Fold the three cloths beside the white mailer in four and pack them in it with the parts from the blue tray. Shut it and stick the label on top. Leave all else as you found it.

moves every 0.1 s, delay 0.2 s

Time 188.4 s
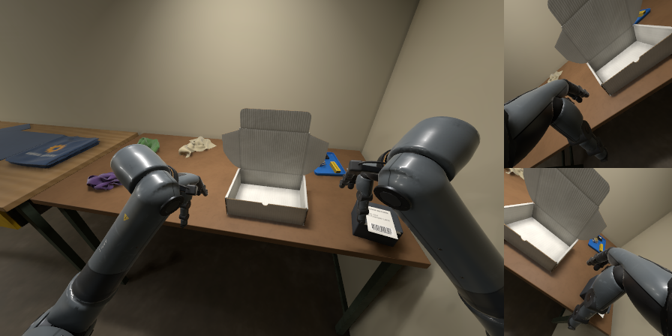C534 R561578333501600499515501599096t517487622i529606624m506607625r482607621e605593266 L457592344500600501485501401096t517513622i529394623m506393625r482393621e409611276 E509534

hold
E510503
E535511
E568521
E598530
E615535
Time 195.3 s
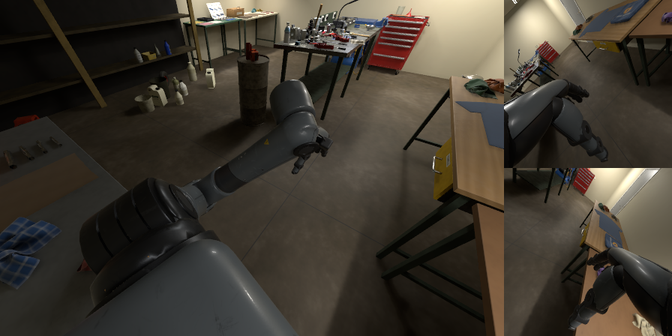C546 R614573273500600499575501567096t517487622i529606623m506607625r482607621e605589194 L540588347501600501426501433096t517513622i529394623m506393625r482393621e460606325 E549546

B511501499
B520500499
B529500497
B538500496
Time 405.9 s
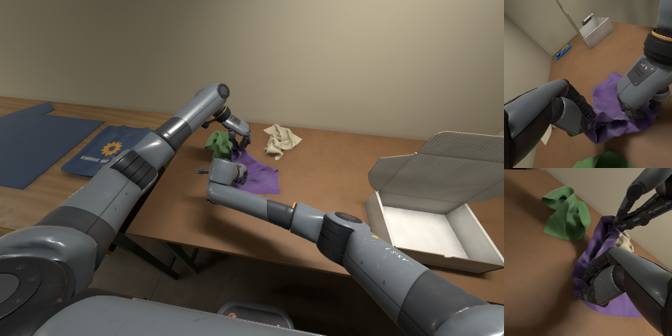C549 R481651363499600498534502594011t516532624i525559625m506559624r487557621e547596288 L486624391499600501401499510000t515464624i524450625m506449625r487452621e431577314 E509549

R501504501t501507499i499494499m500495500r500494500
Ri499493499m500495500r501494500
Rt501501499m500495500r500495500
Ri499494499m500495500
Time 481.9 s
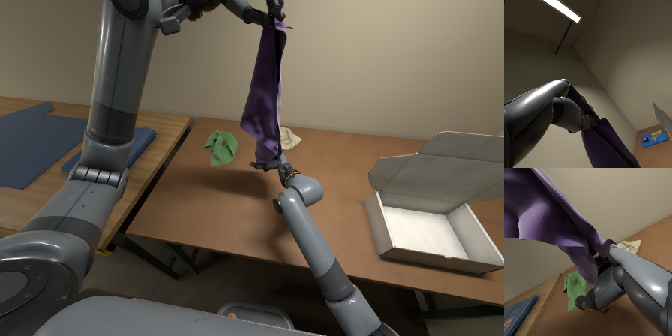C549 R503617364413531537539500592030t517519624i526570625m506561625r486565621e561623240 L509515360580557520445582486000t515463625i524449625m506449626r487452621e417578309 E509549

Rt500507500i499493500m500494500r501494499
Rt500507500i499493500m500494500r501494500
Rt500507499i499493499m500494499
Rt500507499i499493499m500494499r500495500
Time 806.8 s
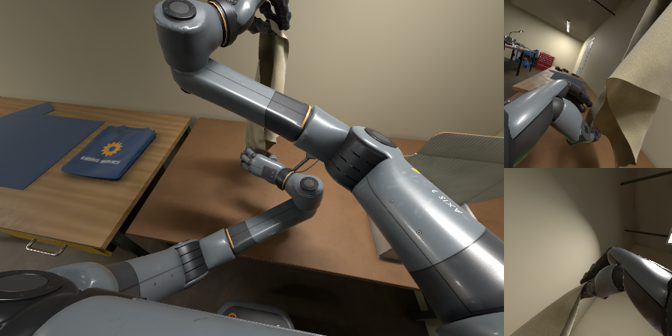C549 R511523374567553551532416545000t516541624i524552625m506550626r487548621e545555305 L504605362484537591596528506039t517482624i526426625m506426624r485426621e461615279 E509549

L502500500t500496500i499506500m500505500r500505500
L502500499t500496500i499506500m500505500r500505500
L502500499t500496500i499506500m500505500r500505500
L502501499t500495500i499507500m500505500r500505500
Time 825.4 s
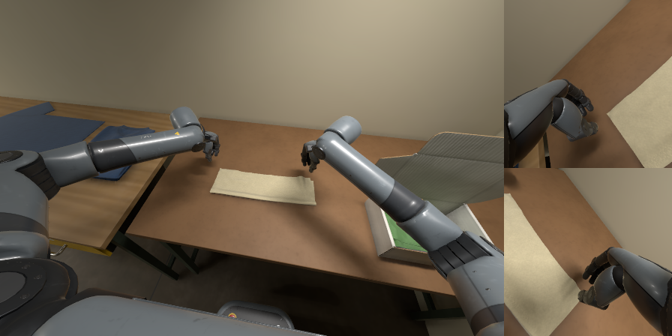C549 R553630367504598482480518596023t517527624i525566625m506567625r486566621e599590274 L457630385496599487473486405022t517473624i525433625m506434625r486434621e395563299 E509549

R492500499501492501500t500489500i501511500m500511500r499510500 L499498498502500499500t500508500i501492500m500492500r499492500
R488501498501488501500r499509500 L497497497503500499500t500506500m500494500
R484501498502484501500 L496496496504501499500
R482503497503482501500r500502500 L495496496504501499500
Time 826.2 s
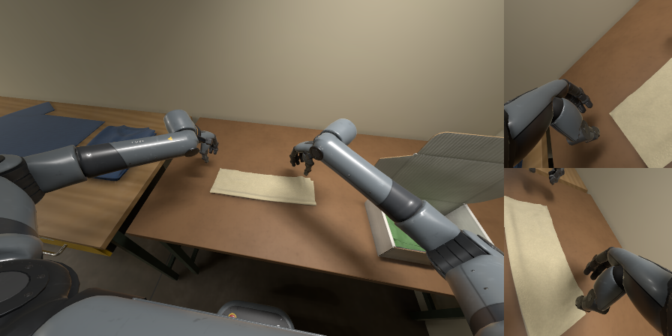C549 R542632366506599489445512582045t517516624i526578625m506578625r485578621e598590275 L455628383498600496471495404040t517481624i526425625m506425625r485425621e390561294 E509549

R479506497502482502500 L494496495504501499500
R478506497502482501500 L494495495504501499500
R478506497502483501500 L494495495504500498500
R478507497502482502500 L494494495504501498500
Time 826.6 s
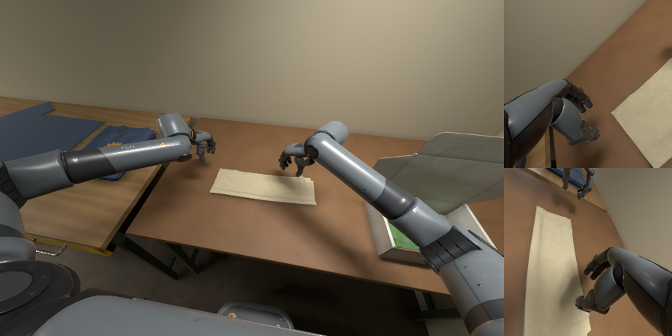C549 R533634365506600494424509565045t517516624i526578625m506578625r485578621e595590278 L452626381500600502469502405040t517481624i526425625m506425625r485425621e387560289 E509549

R477510496501482503500 L493495494504501498500
R476512496501482502500 L493494494505501498500
R475514496501482502500 L493494494505501498500
R474515496501482502500 L492493494505501498500
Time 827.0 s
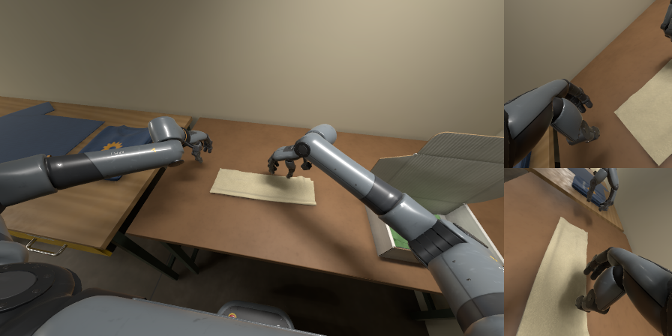C549 R524638364504600497411505545045t517516624i526578625m506578625r485578621e590591281 L450623379503600508468508405040t517481624i526425625m506425625r485425621e383557284 E509549

R475516496501483502500 L492494494504501499500
R479513497501486502500 L494495494503501499500
R485511498500490501500 L496496496502501499500
R492506499500495500500 L498498497502501499500
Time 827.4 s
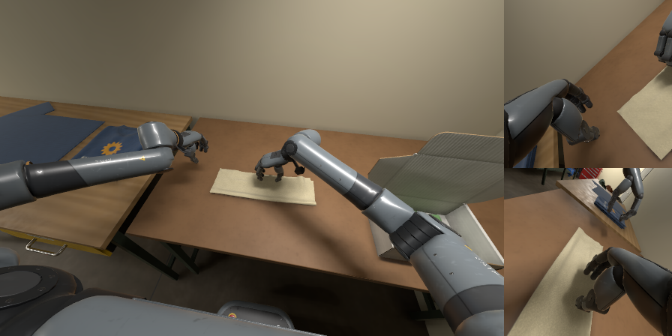C549 R513645362502600499402502518045t517516624i526578625m506578625r485578621e582591286 L447620377505599515467516407040t517481624i526425625m506425625r485425621e381554279 E509549

hold
L500500500500500500500
hold
hold
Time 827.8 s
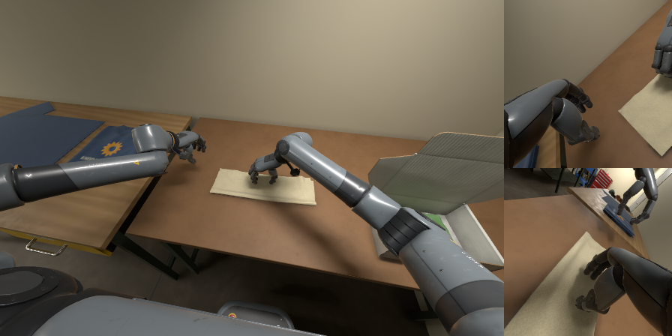C549 R510646362502600499401502514045t517516624i526578625m506578625r485578621e580591287 L446620376506598516466518407040t517481624i526425625m506425625r485425621e380554278 E509549

R500506500501500501500
R500512499
R500509499
R500503500
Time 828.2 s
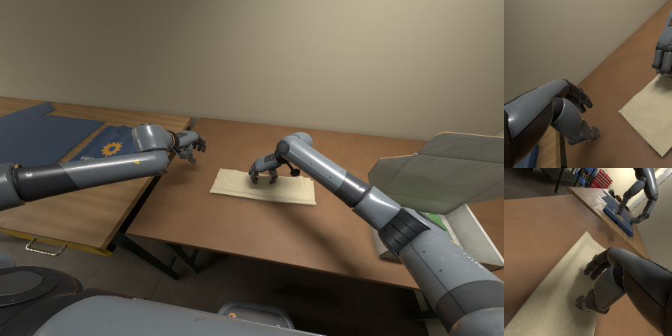C549 R511648362501600500401501514045t517516624i526578625m506578625r485578621e580592286 L446620376506598516466517407040t517481624i526425625m506425625r485425621e380554278 E509549

hold
hold
hold
R500501500
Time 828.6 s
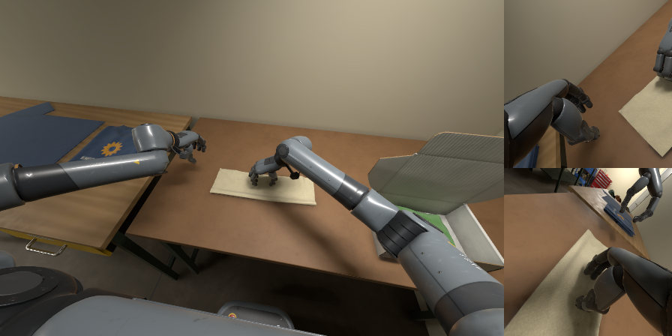C549 R510650362501600500401501514045t517516624i526578625m506578625r485578621e580593286 L446620376506598516466517407040t517481624i526425625m506425625r485425621e380554278 E509549

R500503500
R500504500
R500504499
R500504499
R500504500
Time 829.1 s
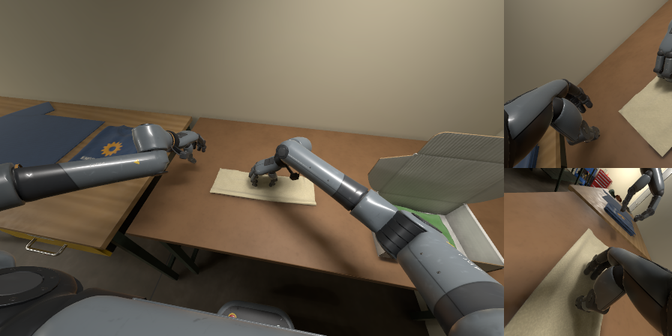C549 R510651362501600500401501514045t517516624i526578625m506578625r485578621e579593286 L446620376506598516466517407040t517481624i526425625m506425625r485425621e380554278 E509549

R500504500
R500505500
R500500500
Ri500501500m500501500
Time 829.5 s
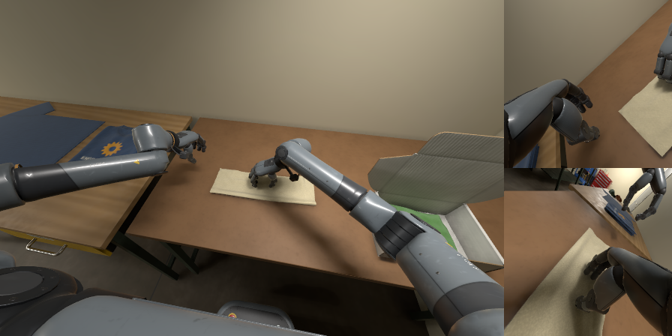C549 R510652362501600500401500514046t517515624i526577625m506577625r485578621e579593286 L446620376506598516466518407040t517481624i526425625m506425625r485425621e380554278 E509549

hold
hold
hold
hold
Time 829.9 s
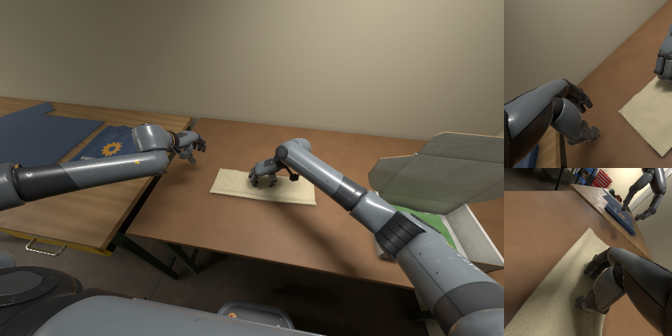C549 R510652362501600500401501514046t517516624i526578625m506578625r485578621e579593286 L446620376506598516466517407040t517481624i526425625m506425625r485425621e380554278 E509549

Rt500501500r500499500
R500501500t500505500i500495500m500495500r500495500
R500502499
R500504499t500505500i500495500m500495500r500495500
Rt500505500i500495500m500495500r500495500
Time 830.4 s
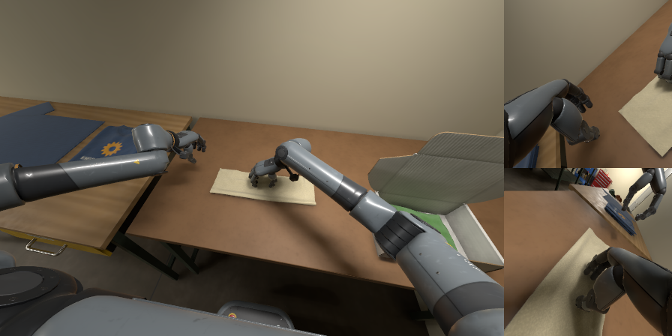C549 R510652362501600500401501514040t517518624i526575625m506575625r485575621e579593286 L446620376506598516466517407040t517481624i526425625m506425625r485425621e380554278 E509549

Rm500495500r500495500
Rt500505500i500495500m500495500r500495500
Rt501506500i500495500m500495500r500495500
Ri500495500m500495500r500495500
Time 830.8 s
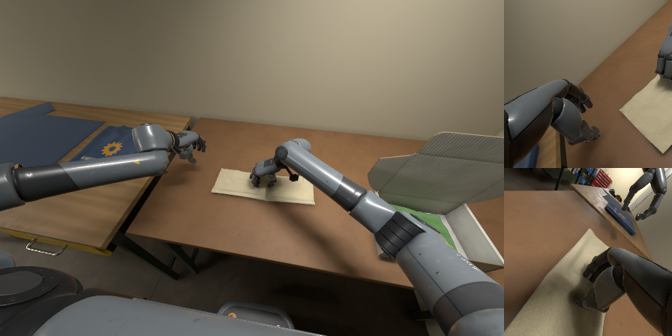C549 R510652362501600500401501514033t516520624i526570625m506569625r485569621e579593286 L446620376506598516466518407040t517481624i526425625m506425625r485425621e380554278 E509549

Rt501507500i500495500m500495500r500495500
Rt500507500i500495500m500495500r500494500
Rt500507499i500495500m500495500r500494500
Rt500508499i500495500m500495500r501494500
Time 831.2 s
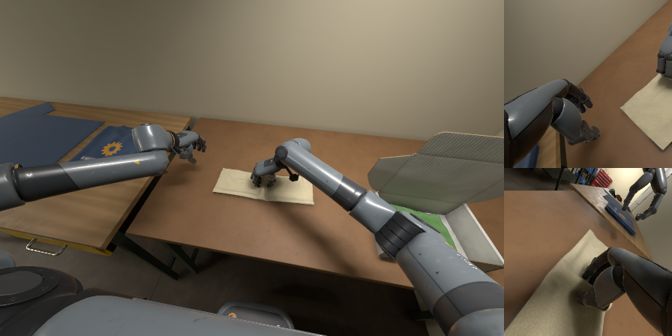C549 R510652362501600500401501514021t516525624i525563625m506562625r486561621e579593286 L446620376506598516466518407040t517481624i526425625m506425625r485425621e380554278 E509549

Rt501508499i499495500m500495500r501494500
Ri499494500m500495500r501494500
R501504500t501506500i499494500m500495500r501494500
Rt500505500i499493500m500494500r501494499
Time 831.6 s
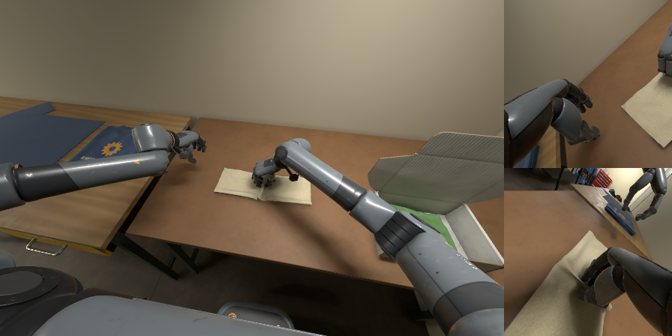C549 R510652362501600500401501514010t516531624i525558625m506557625r487555621e579593286 L446620376506598516466518407040t517481624i526425625m506425625r485425621e380554278 E509549

Rt500506500i499493500m500494500r500495499
Rt500507499i499492498m500494499
Rt500508499m500494499
Rt501509498i500495498m500496498
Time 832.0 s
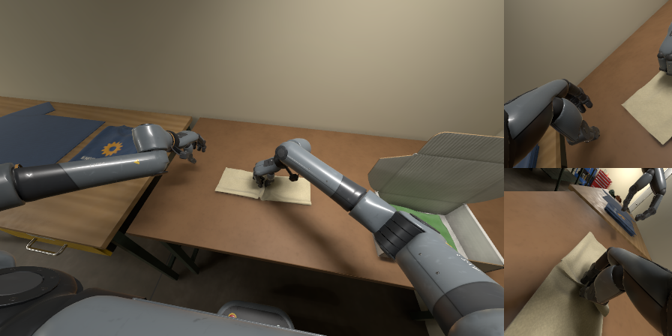C549 R510652362500600500401500514002t516533625i524551625m506552626r487548621e579593286 L446620376506598516466518407040t517481624i526425625m506425625r485425621e380554278 E509549

Rt502516495i499492497m500494497
Rt502522493i499489496m500492496
hold
R502504500
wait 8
R502505500
hold
hold
R502504500
hold
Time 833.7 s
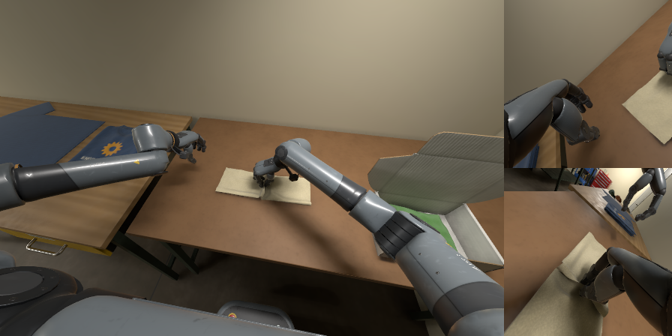C549 R510652362500600501401500514000t516534625i524550625m506551626r487548621e579593286 L446620376506598516466518407040t517481624i526425625m506425625r485425621e380554278 E509549

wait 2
R503498500
R503491500
R502480500
R501472500
R501469500500500499500
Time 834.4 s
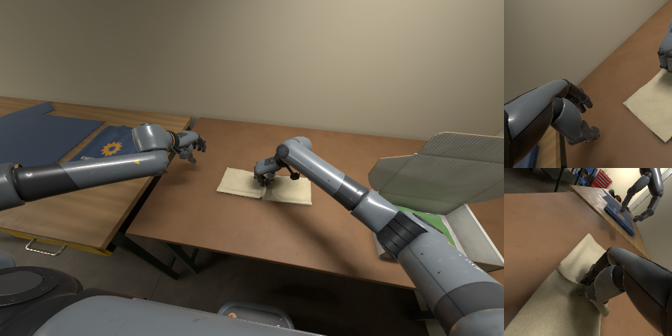C549 R511648361501600500401501514000t516534625i524550625m506551626r487548621e580592286 L446620376506598516466517407040t517481624i526425625m506425625r485425621e380554278 E509549

R500469499
R500469500499500499500
R501470500
R500469499
